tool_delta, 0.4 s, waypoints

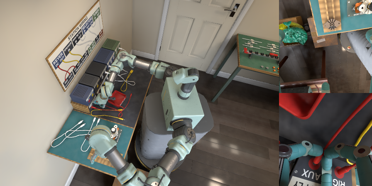R -265 1172 676, -37 92 11, -35 -2 -94, 3, tips 0 -14 134, 5 3 133, -6 6 132. L -120 881 219, 0 100 0, -6 0 100, 142, tips 0 82 147, 71 -41 147, -71 -41 147. Base. Camera 1190, 4 83 56, 100 -5 0

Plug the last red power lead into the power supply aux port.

R494500491499494500497t500508495i492495494m505494495 L500500500500500500500 B500500500
